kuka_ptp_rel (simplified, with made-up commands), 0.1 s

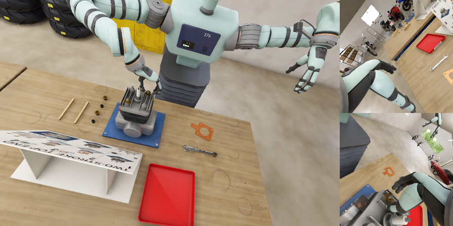R joints 86 77 -66 110 -78 73 117, 451 -161 230, 0 0 -100, 0 100 0, 33, tips 13 17 104, 20 62 106, 6 62 105. L joints 136 112 -89 127 -111 100 -167, 391 329 397, 0 0 -100, -100 0 0, 81, tips 13 10 103, 18 -89 104, 3 -90 105. Torso joints 210. Base. Camera 868 -106 665, -60 8 -79, -14 97 20

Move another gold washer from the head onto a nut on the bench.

R: PTP_REL {A1 -0.56, A2 0.01, A3 -0.15, A4 0.09, A5 -0.13, A6 -0.51, A7 -0.17}
R: GRIP(32.8)
